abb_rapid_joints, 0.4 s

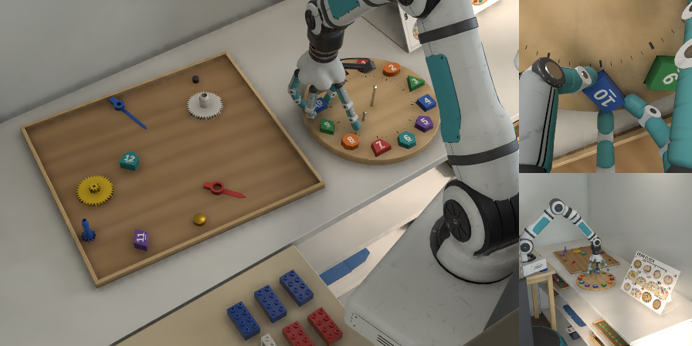R joints 26 39 103 1 38 -100, 541 -235 35, 1 1 -100, 30 95 1, 38, tips 0 -26 147, 99 -32 141, 16 22 147, -16 22 146, -89 -29 145. Torso joints 625. Base. Camera -101 772 1316, 38 -48 -79, -77 -64 2
MoveAbsJ [26.3,39.0,102.9,0.9,37.6,-99.5], vmax, fine, tool0;
g_MoveTo 38.0;
Set_thumb [0.0,-26.3,146.7];
Set_index [98.8,-32.3,140.7];
Set_middle [16.1,22.0,146.8];
Set_ring [-16.0,22.2,146.3];
Set_little [-89.3,-28.8,145.3];
Set_torso [625.1];
Set_base [0.0,0.0,0.0];

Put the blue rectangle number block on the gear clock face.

g_MoveTo 41.8;
Set_thumb [0.0,-28.1,146.4];
Set_index [98.9,-32.3,141.1];
Set_middle [16.8,23.4,146.6];
Set_ring [-16.5,23.7,146.3];
Set_little [-89.8,-28.8,145.2];
